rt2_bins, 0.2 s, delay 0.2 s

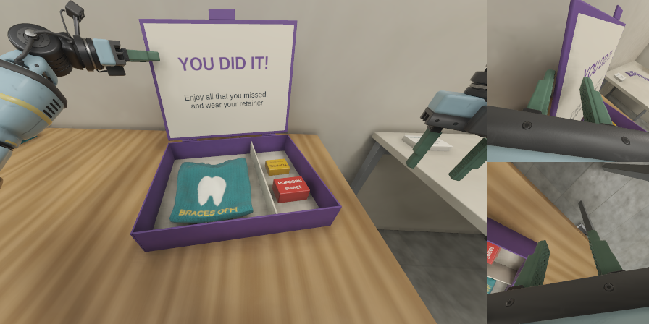R 495 -337 176, -7 4 -100, -51 -86 0, 51. L 766 284 320, 64 -76 -9, -74 -65 16, 34. Base. Head 3 38. Camera 245 5 367, 79 4 -62, 5 -100 0

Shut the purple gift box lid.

0 128 128 128 128 128 128 137 124 127 128 128 123 126 180 128 128 128 128 128
